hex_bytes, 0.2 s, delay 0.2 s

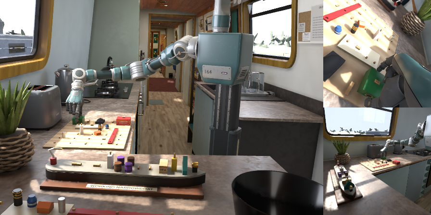R -403 380 1423, 0 100 -2, 5 -2 -100, 45, tips 15 6 124, 15 88 126, 6 44 74, -10 40 66, -21 39 60. Base. Camera 419, 1 21 98, 100 -4 0

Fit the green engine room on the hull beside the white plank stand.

8027FD7F1800800800CCA8008018018007F0800800800800800800800800800800800800800
